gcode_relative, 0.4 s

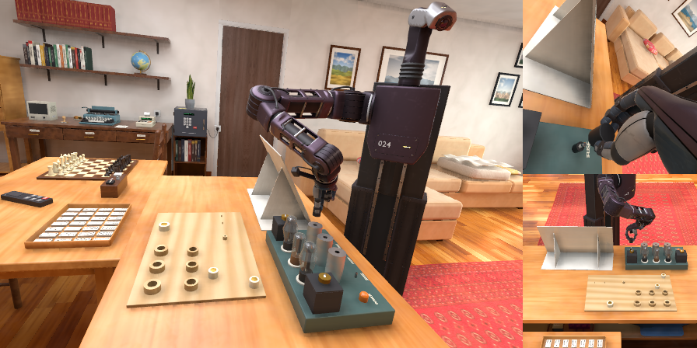R 282 -178 932, -1 1 -100, -98 -18 1, 17, tips 12 24 104, 19 55 105, 5 53 105, -8 36 47, -18 35 43. Base. Camera 1074 27 1259, -85 -44 -28, -48 88 8

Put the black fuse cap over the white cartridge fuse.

G91 G1 X-0.2 Y0.8 Z-9.3 A0.0 B0.1 C1.3 S2.2
